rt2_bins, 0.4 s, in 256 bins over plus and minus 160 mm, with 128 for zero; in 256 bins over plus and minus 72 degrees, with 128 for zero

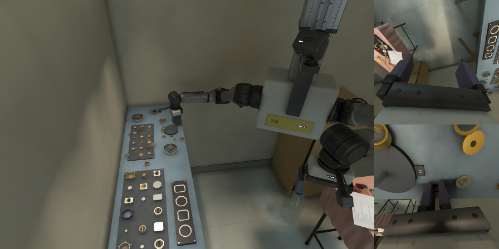R -47 -664 18, 0 0 -100, -78 -62 0, 12. L 580 61 386, 0 0 -100, 0 -100 0, 94. Camera 1078 -129 914, -74 -30 -60, -36 93 -1

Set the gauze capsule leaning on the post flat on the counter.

0 129 128 134 128 128 128 190 128 128 128 128 128 128 0
